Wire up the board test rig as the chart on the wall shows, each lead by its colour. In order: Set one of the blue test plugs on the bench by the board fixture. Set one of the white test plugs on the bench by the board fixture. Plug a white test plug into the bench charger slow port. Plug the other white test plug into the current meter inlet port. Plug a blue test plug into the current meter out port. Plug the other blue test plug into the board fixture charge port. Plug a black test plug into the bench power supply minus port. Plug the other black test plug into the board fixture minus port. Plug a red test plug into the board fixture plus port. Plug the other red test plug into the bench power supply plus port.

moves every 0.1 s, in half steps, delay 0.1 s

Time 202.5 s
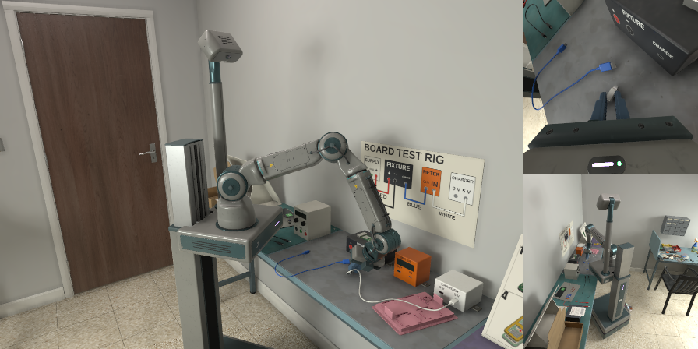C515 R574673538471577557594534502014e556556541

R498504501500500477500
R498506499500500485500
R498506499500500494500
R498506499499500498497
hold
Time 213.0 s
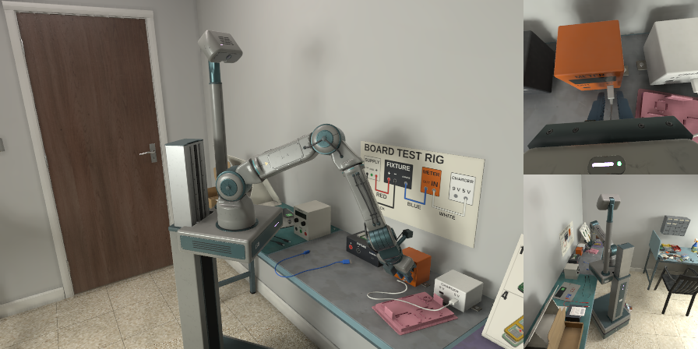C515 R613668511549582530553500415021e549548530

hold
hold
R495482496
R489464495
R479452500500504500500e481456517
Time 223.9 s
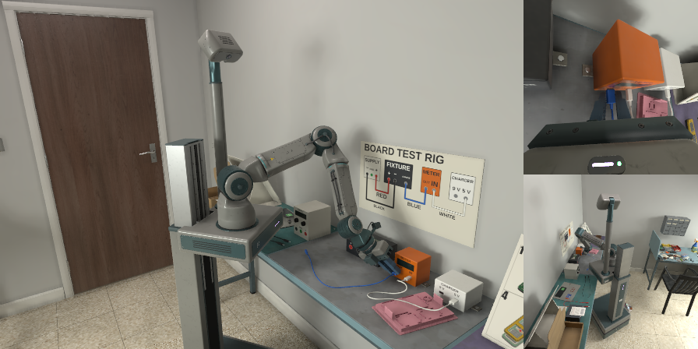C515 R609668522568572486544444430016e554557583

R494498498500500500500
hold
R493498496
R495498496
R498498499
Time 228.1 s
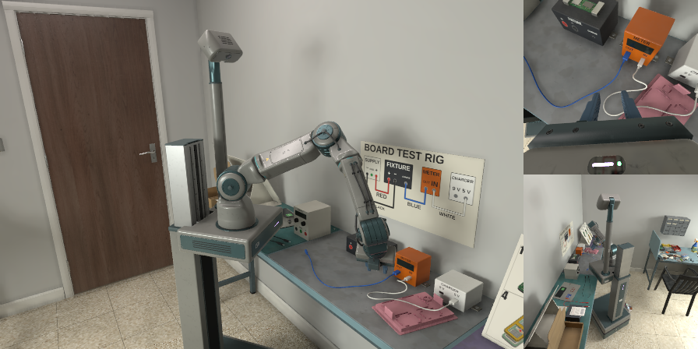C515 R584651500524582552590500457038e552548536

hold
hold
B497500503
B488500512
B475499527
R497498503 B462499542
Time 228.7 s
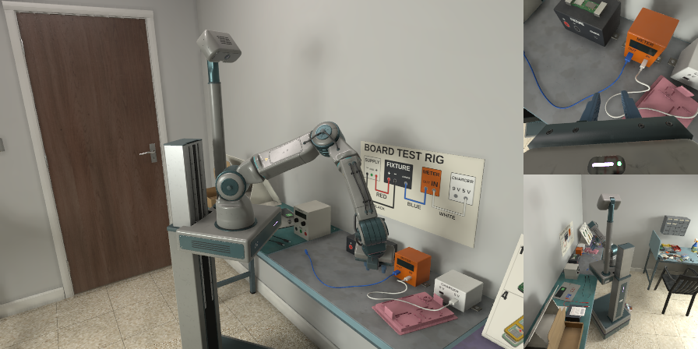C515 R582651504523582552591501458038e550548538

R498498506 B451498554
R499498504 B442497561
B436496569
B433496571
B434496570
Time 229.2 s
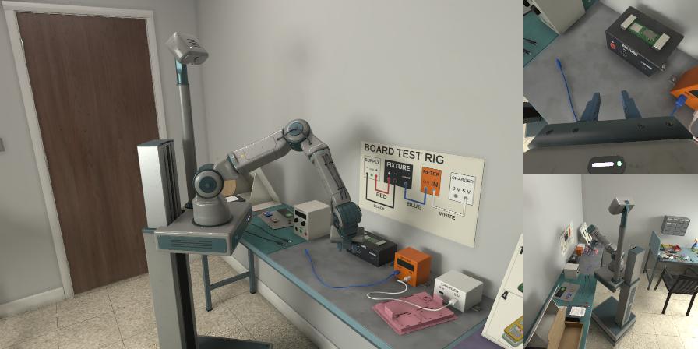C515 R568651536514582555597500476038e529548565

B438496565
B444497559
B452497549
B463498537
B477499524
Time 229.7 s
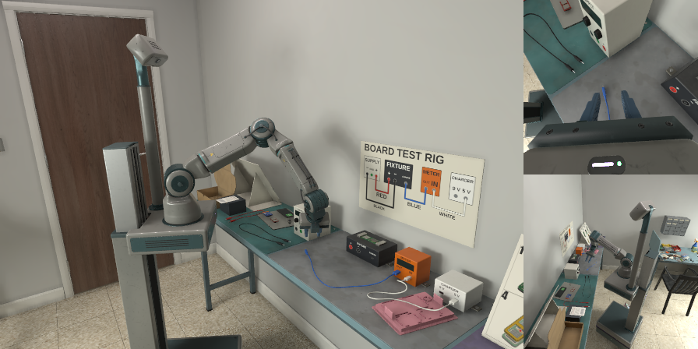C515 R539651574500582557600500500038e497548590

R503502497 B490499508
hold
hold
R500500500
hold
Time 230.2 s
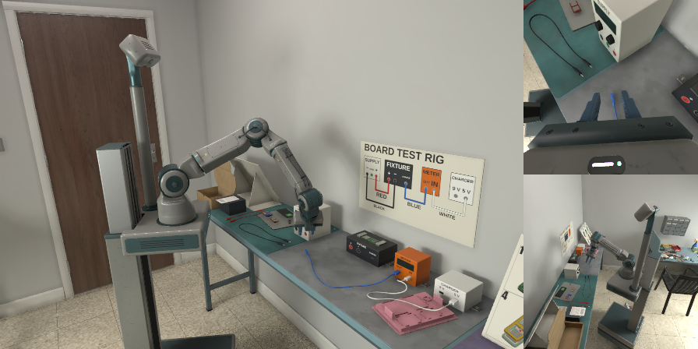C515 R535651577499582557600500502038e490548594

hold
R500518500502498501500 B500500500
R500538500504496499500
R502556501504496499500
R502562501504496499500
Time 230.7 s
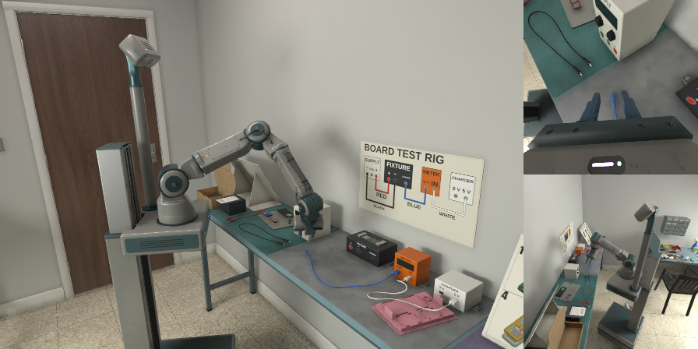C515 R535656577498581558600500504038e492551593

R501554502504496501500
R500540500e512532495
R500520500e506518502
Re501506502
hold
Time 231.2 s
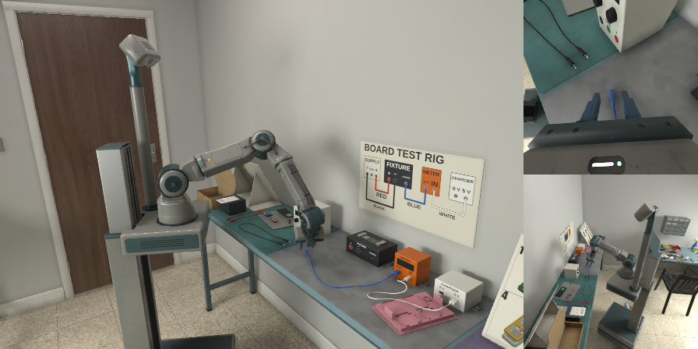C515 R536667577496580560600500506038e496560590

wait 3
R500500500
hold
hold
R498502499500500492476
R494504500500498485500
R489506501502496478500
R489508501504496472500
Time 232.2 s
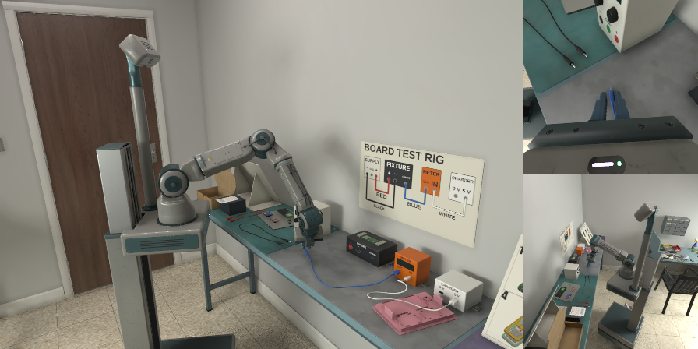C515 R535667577500580560600495507014e496559590

R489510501503496468500
R487508501503496468500e498490493
R489508503502496471500
R491508502503496476500
R494514500501498482500
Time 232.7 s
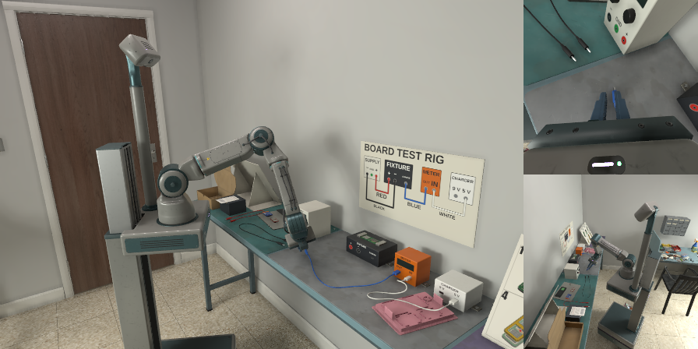C515 R532669577518576562595469510014e495556588

R498520499501500488500
R512518503502500492500
R524508503
R534506505
R532510505
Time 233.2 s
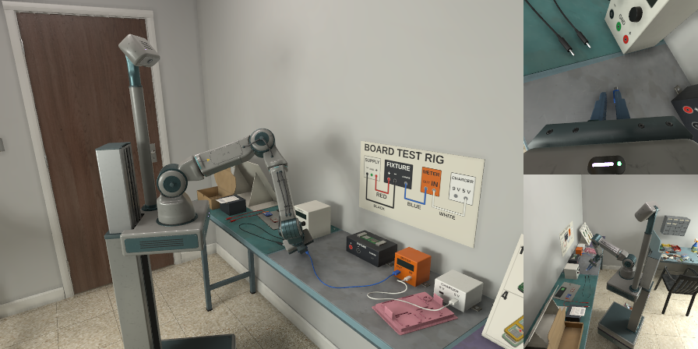C515 R534672578526572564590458511015e496558585

R532506505499500502500
R527506506498500506500
R521508506497500512500
R515508504497502518500e502514515
R509508505496502522500e504520516
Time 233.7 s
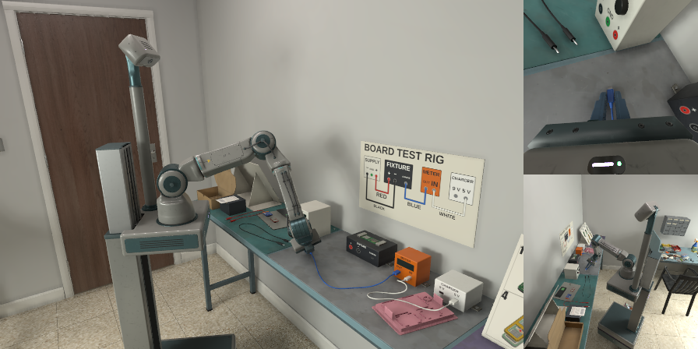C515 R539672578521574563593464511015e497560586

R505510504495500524500
R503508503496500520500
R501508502498500514500
R501506502500500508500
R501506502499500502496
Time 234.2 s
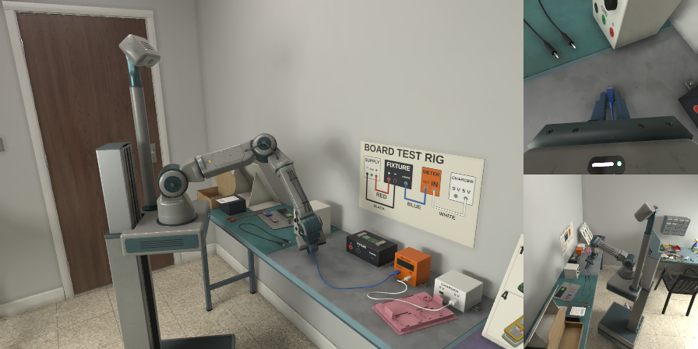C515 R541673578507579561598482512014e497563588

hold
hold
hold
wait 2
R499506502498500506500
R495508503499500512500
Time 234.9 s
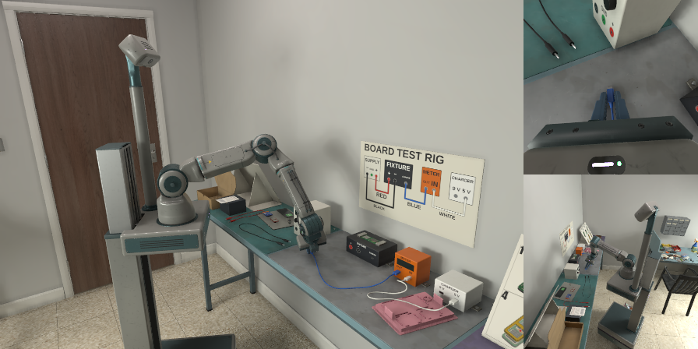C515 R541673578506579561598483512013e497564588

R493510502497500518500
R491512502498500520500
R489512501496500520500
R487512501498500516494
R489512501497500510494
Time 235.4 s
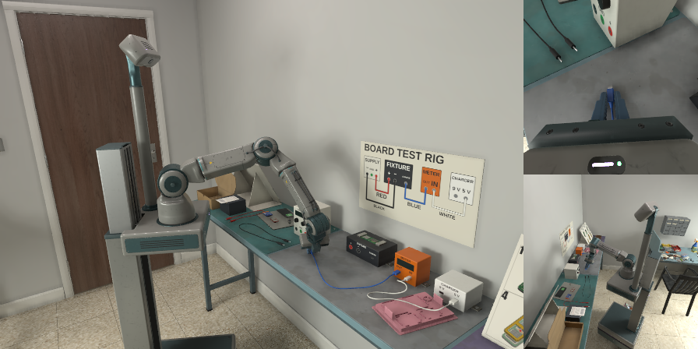C515 R541673578495580560599497512013e498566588

R491512502499500504494
hold
hold
R491492502
R494474500499502504500
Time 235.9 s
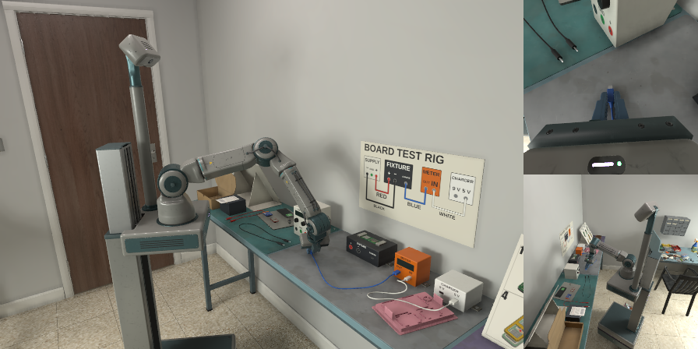C515 R540674578494580560599499512011e498567588

R509458490499510502500e493474504
R523458477500518500500
R536468467500528500500
R547476459500536500500
R548482455500538500500
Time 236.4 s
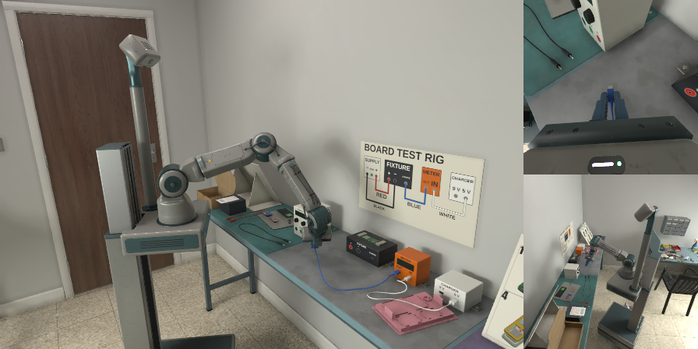C515 R545665574502580560600500496011e497562587

R548484455502538501500
R548488455500540500500e502498480
R548490453500540500500e502502484
R546494455500540500500e502504484
R547498453500538500500e503506482
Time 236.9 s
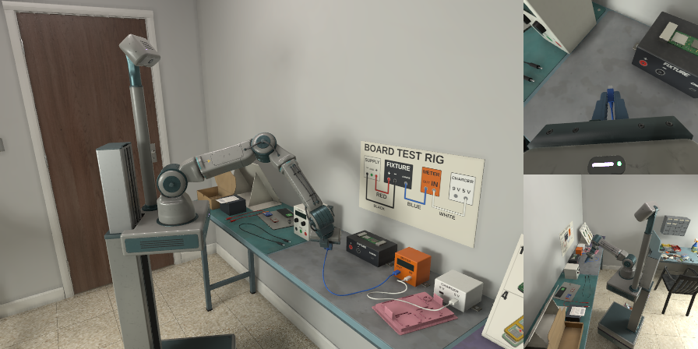C515 R557662562522580556593501462011e497561581

R547500453500538500500e502508484
R548498453500538500500
R547498453501540498500
R547496453499540498500
R545498452498538499500
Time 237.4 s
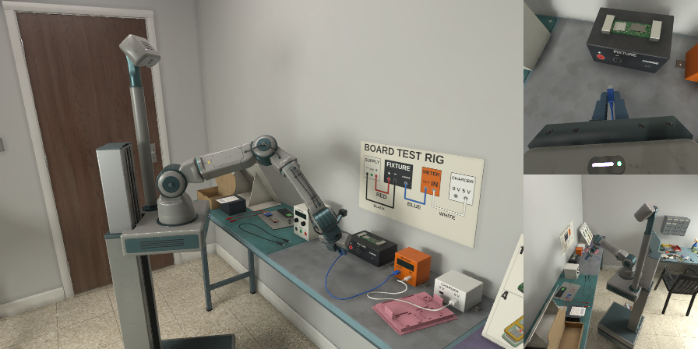C515 R569661550540580545574500433011e498563576

R544500454500538500500
R540504461500532500500
R533512472500526500500e506522500
R526524489
R522534504500506500500
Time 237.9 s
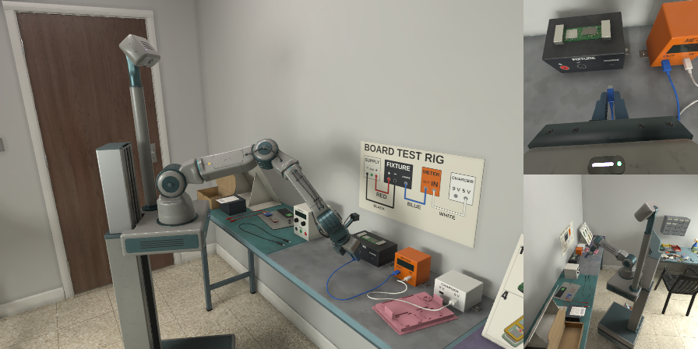C515 R579663540551580532553500415011e499566574

R520528512
R520512512
R514502508
R505500504
hold
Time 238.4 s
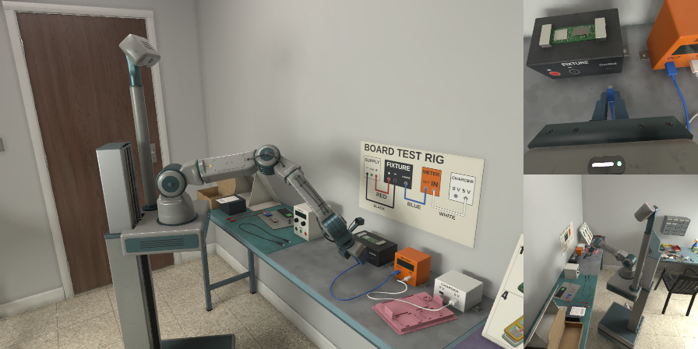C515 R584667542551580531552500414011e500572573

hold
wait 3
R510498507
R521498512
R529500516500498500500
R527500516
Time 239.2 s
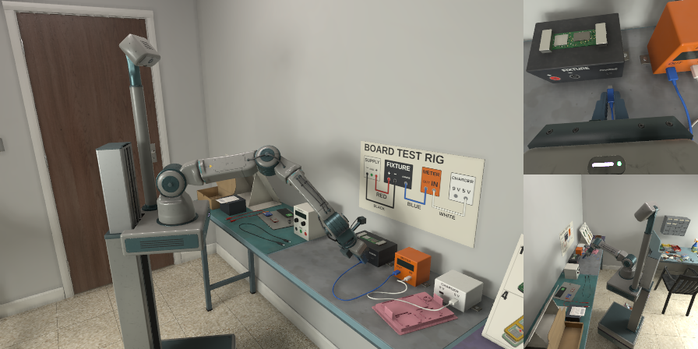C515 R587667544551580532552500415011e500573574

R523500513
R521498512
R518500511
R518500511
R519500514
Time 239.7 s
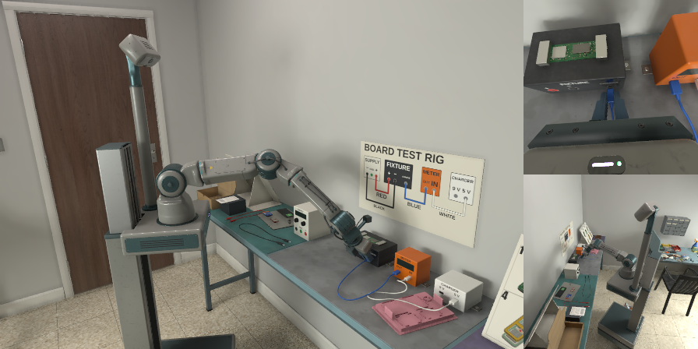C515 R592667547551580532552500415011e501576573

R523500515
R525500515
R524500517
R524500517502500494500e500510508
hold
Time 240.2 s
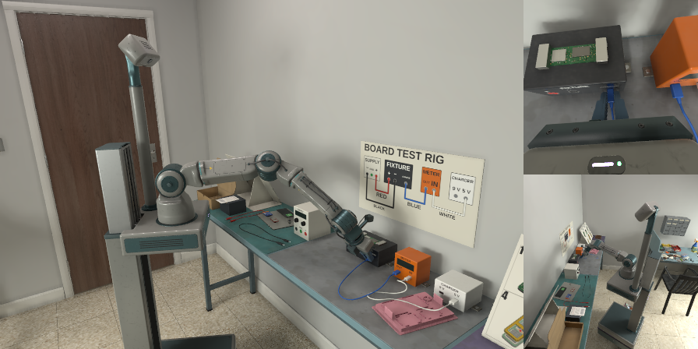C515 R593667548550581531553501415011e501578573

hold
R505500505
R498500499
R496500499501500496500
R496498499
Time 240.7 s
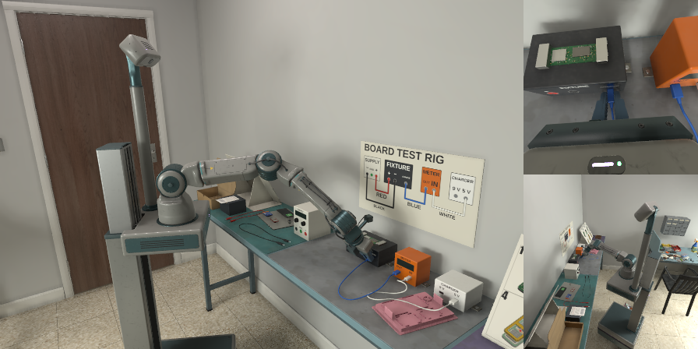C515 R593667548551580532553500415011e501577574

hold
R498498499
R496498499
R496498499500500500510
hold
hold
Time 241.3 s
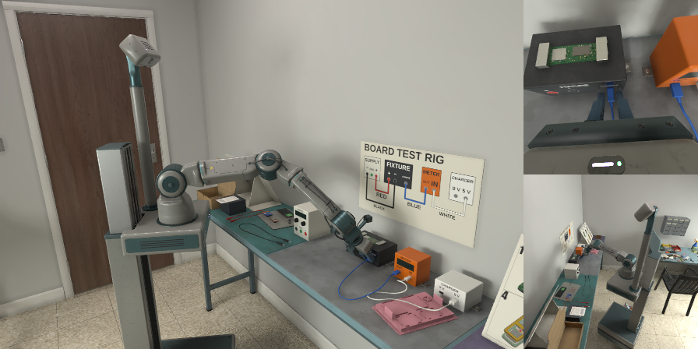C515 R593667547551580531552500415021e501577574

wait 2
R499500502
hold
R499498502
R497480497
R491462495500496500500
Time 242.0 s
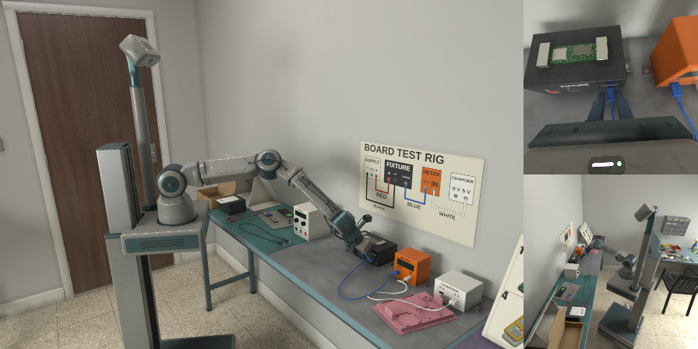C515 R592667547551580531552500415021e501577574

R480452498498488501500
R471456506496474505500
R462472523491452510500e498490501
R455490533487434511500e505512497
R449502540485426510500e506518502
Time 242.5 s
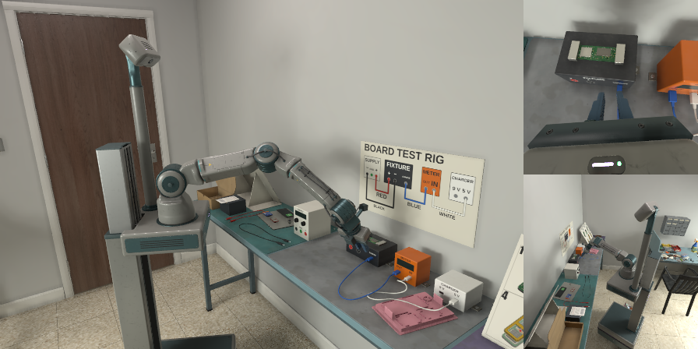C515 R587657549542582537567499426021e500570574

R448504537485424510500e503518503
R448502535483422508500e503516511
R450502536484420506500
R451502534483422501500
R451502532484422500500
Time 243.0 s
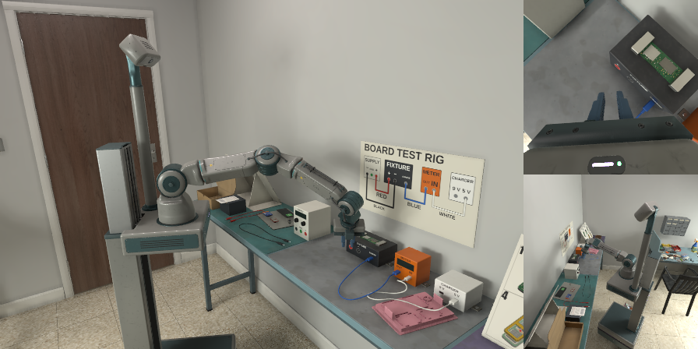C515 R573658559504591541600499492021e500573577

R451500532486422498500
R453500533487422496500e492492556
R455500533489422495500
R456498531490422493500
R456498529491420493500
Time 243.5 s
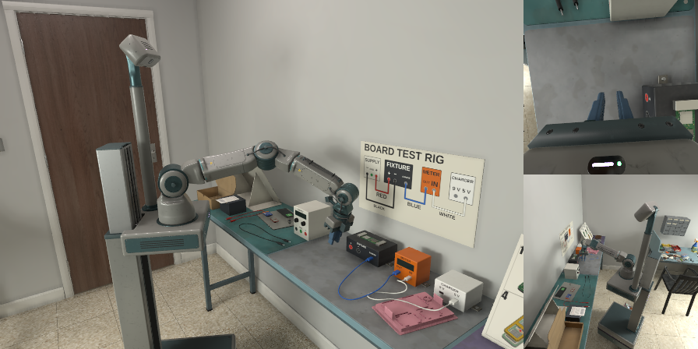C515 R561658567483596524581499558021e499571590

R452498530493420494500
R450496530495420495500e474468563
R447496525497422495517e470466562
R446494522499422498500e467464557
R442494521498420499500e464460554
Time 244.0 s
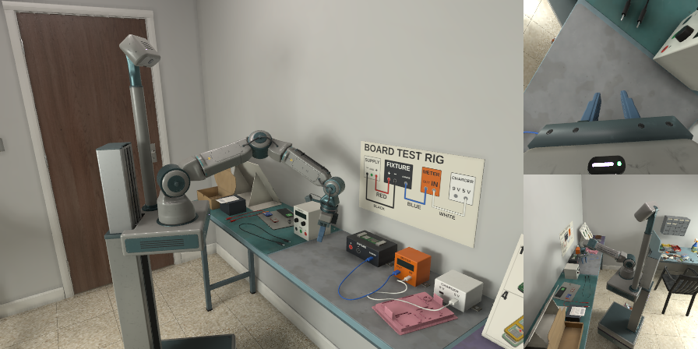C515 R548657574478597506524500597038e492562606

R442494521498420501500e461460551
R444492522498420501500e457458548
R449490525499420504500
R454488529496420505500
R458488530494422507500
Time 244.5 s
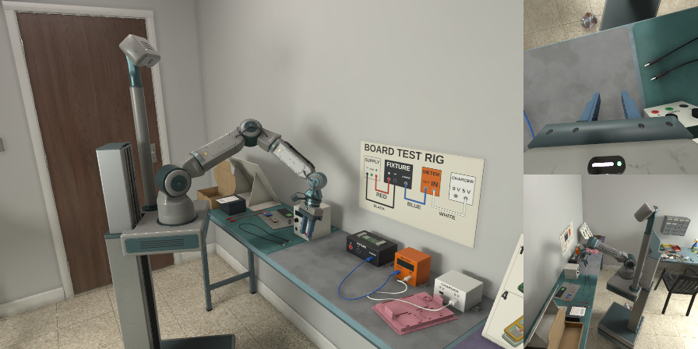C515 R536655580478597490461500592038e482551618

R460486530494422507500e450466544
R462484531492422506500
R462482531490422506500
R464482531486422504500
R467480530485422502500
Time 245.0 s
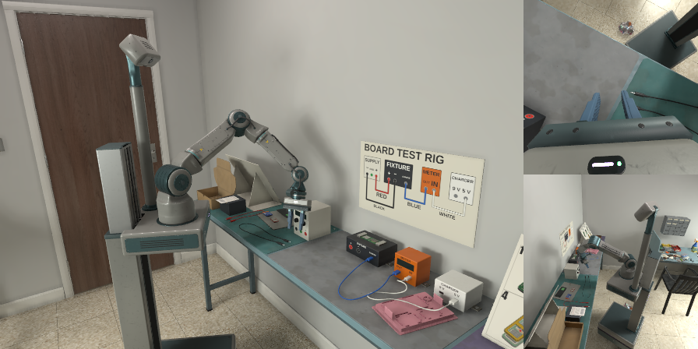C515 R525651589488594469407500538038e469541629

R466484532485422502500e427468538
R468490533485422500500e427474538
R473504536484424498500
R480518540483424495500
R489540547483426493500
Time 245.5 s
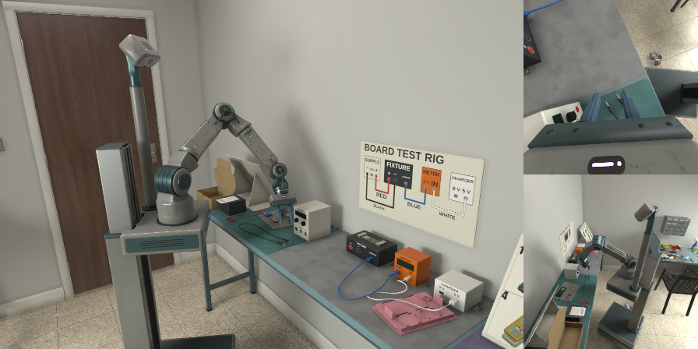C515 R518649596511590457403501476038e452534638

R497554549486430492500
R500562537490448493500
R500560523493468494500
R501552511499486498500
R501540504
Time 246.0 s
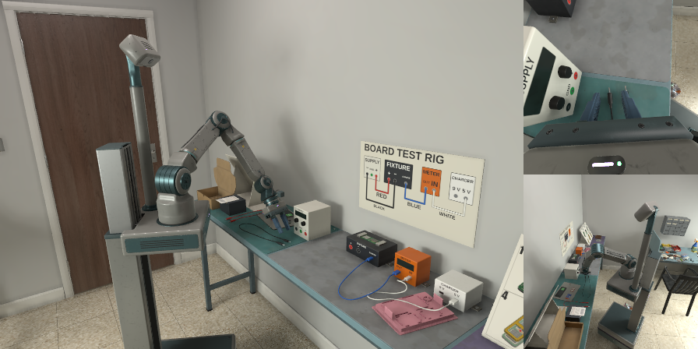C515 R517663607539583460429500429038e444543649

R500522500
hold
hold
R501500498
hold
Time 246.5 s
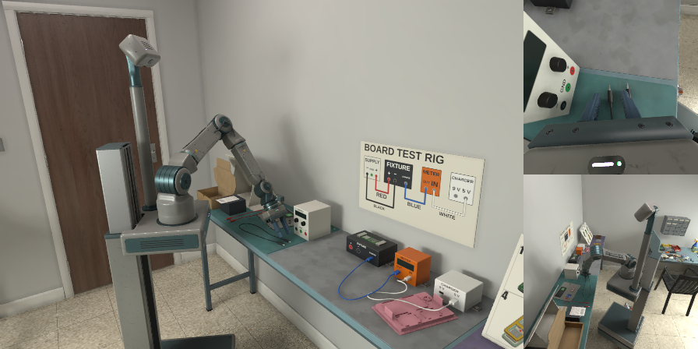C515 R517667607539583461429500429038e446547651

hold
hold
R502514499500500500482
R505528497
R504534499
R502528501
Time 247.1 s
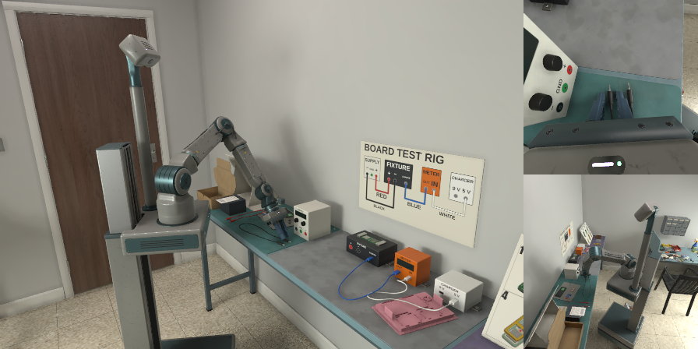C515 R517671607539583461429500429020e448550651

R500516500
hold
hold
R501504498500500500480
hold
hold
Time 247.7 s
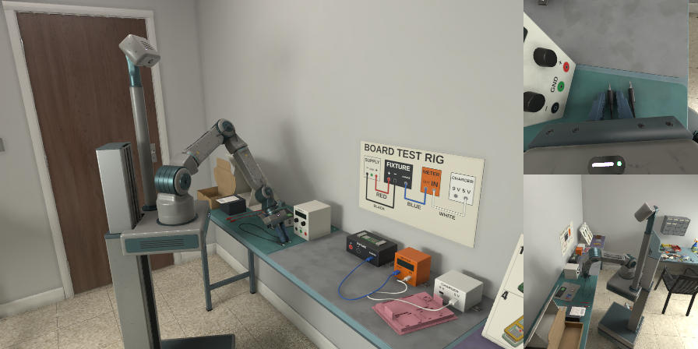C515 R517673607539583461429500429017e449553652

hold
hold
hold
R502484501
R502466501500498500500
R500458500500490500500
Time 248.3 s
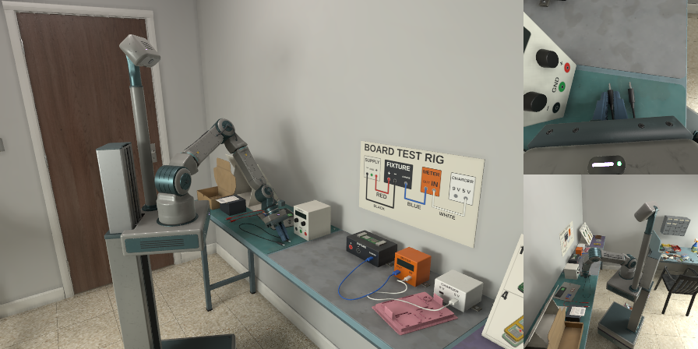C515 R518671607539583461430500429010e448552652

R499464504500478500500
R498472506500468500500
R498478506501464498500
R498484508501462498500
R500488508500462500500
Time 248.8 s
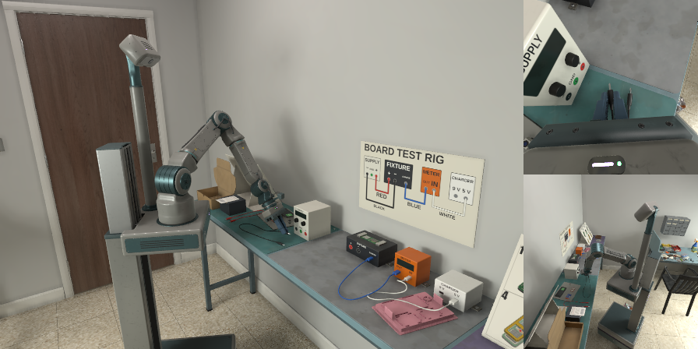C515 R517664608548583471448500415010e446543649

R498492508500462500500e509480482
R498496508500460500500
R496498507500460500500
R495500509500460500500
R496500507500462500500
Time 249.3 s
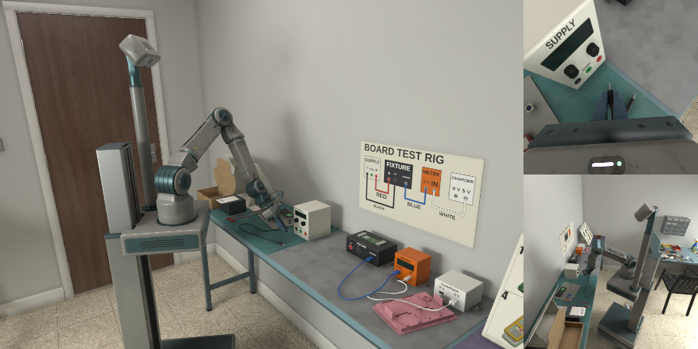C515 R516662610554583489481500402010e447539645

R496500507500462500500
R495500509502462501500
R495498509502460499500
R493498509501460498500
R494500507500460500500
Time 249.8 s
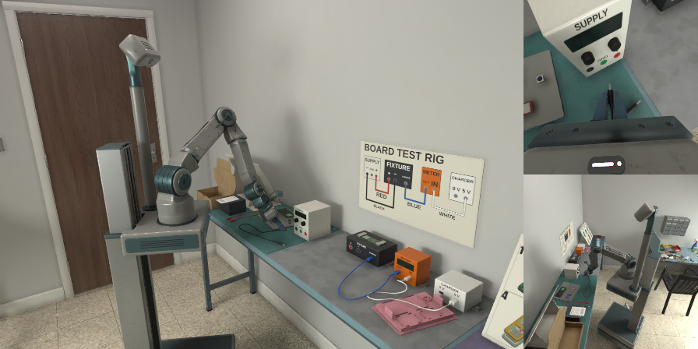C515 R515662613555583507512500401010e452538642

R494500507500462500500
R494500507500462500500
R494502507500466500500e526502482
R498508508500470500500e527508485
R507520510502482501500e524520496
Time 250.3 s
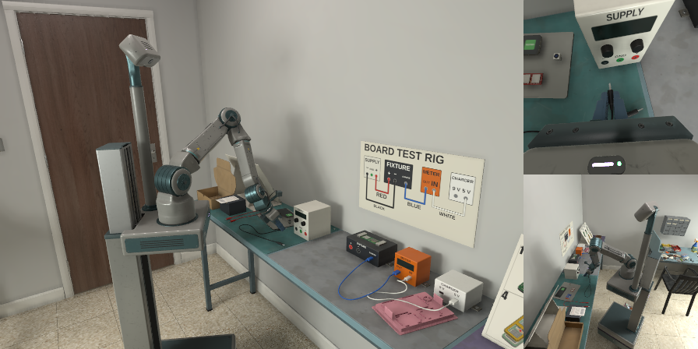C515 R513663615549583526546500411010e457539638

R515530513500492500500
R519522514500498500500
R520510512
R514502508
hold
